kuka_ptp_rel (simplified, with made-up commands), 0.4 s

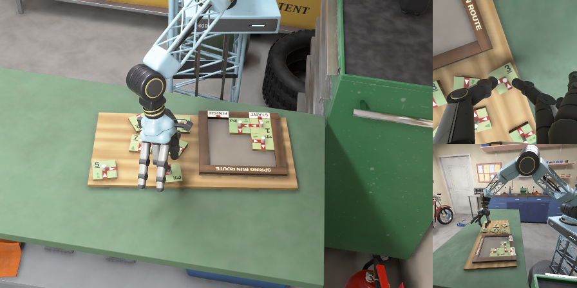R joints -7 50 -44 90 56 63 -31, 786 -210 80, 15 23 -96, 89 -46 2, 29, tips 0 -27 176, 30 124 157, 0 25 178, -30 123 159. Torso joints 549. Base. Camera 1871 -282 1320, -67 13 -73, 11 99 7

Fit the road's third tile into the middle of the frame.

PTP_REL {A1 0.55, A2 0.64, A3 0.41, A4 -0.63, A5 0.08, A6 0.27, A7 -0.76}
